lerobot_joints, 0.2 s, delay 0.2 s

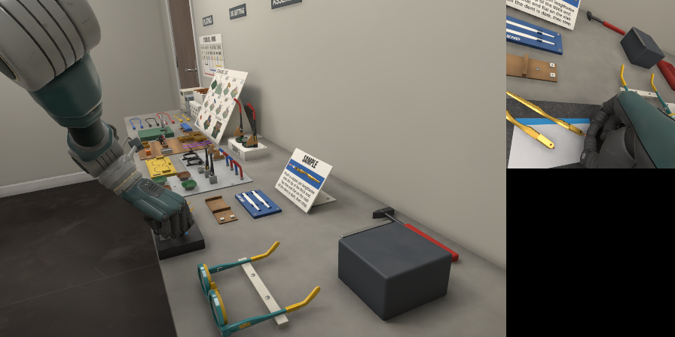R joints 42 61 -104 114 3 -76 139, 351 -274 19, 6 5 -100, 66 -75 0, 0, tips 18 40 106, 19 51 108, 7 44 70, -10 41 62, -22 40 57. Torso joints 852. Base. Camera 130 -868 382, 55 76 -35, 79 -61 -7
{"j1.pos": 42.2, "j2.pos": 60.7, "j3.pos": -104.5, "j4.pos": 113.6, "j5.pos": 3.4, "j6.pos": -76.3, "j7.pos": 139.3, "grip.pos": 0, "thumb_x.pos": 18.0, "thumb_y.pos": 39.6, "thumb_z.pos": 106.4, "index_x.pos": 19.5, "index_y.pos": 51.2, "index_z.pos": 107.8, "middle_x.pos": 6.7, "middle_y.pos": 43.5, "middle_z.pos": 69.8, "ring_x.pos": -10.1, "ring_y.pos": 40.9, "ring_z.pos": 62.1, "little_x.pos": -21.6, "little_y.pos": 39.8, "little_z.pos": 56.6, "t1.pos": 851.6, "forward.pos": 0.0, "left.pos": 0.0, "turn_left.pos": 0.0}

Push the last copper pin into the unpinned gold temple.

{"j1.pos": 42.3, "j2.pos": 60.4, "j3.pos": -104.3, "j4.pos": 113.6, "j5.pos": 3.6, "j6.pos": -76.6, "j7.pos": 139.2, "grip.pos": 0, "thumb_x.pos": 18.2, "thumb_y.pos": 40.4, "thumb_z.pos": 106.2, "index_x.pos": 19.7, "index_y.pos": 49.8, "index_z.pos": 106.7, "middle_x.pos": 6.7, "middle_y.pos": 43.5, "middle_z.pos": 69.6, "ring_x.pos": -10.2, "ring_y.pos": 40.9, "ring_z.pos": 62.1, "little_x.pos": -20.8, "little_y.pos": 39.7, "little_z.pos": 56.1, "t1.pos": 851.6, "forward.pos": 0.1, "left.pos": 0.1, "turn_left.pos": 0.0}
